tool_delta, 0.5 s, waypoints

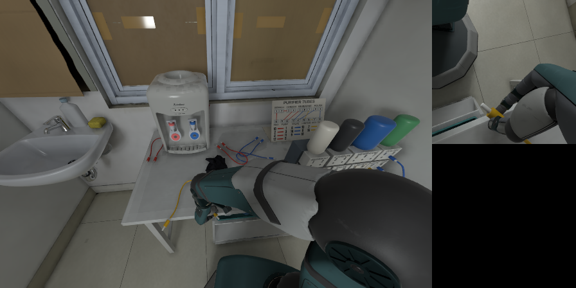R -9 618 258, 46 80 39, -65 60 -47, 1, tips 16 35 124, 16 58 126, 7 45 63. Base. Camera 1397, 0 66 75, 100 0 0

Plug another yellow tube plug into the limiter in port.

R518511505500498498499t505530486i507470485 B500500500
